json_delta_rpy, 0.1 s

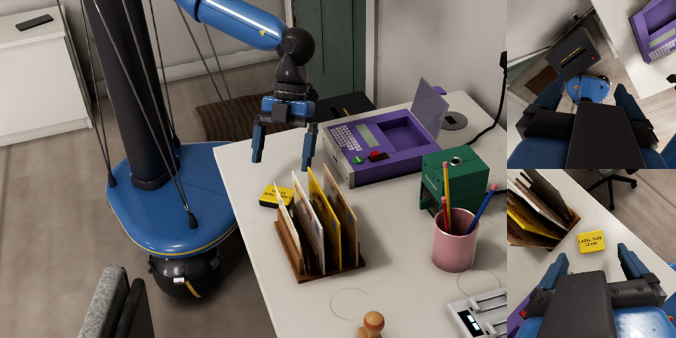R 624 -375 816, 7 -53 -85, -99 -13 0, 94. L 621 48 1016, 0 0 -100, 0 -100 0, 94. Camera 1161 -1223 1577, -46 64 -61, 85 51 -10

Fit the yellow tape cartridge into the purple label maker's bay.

{"left": {"position": {"x": 0.1, "y": 0.0, "z": -6.7}}}
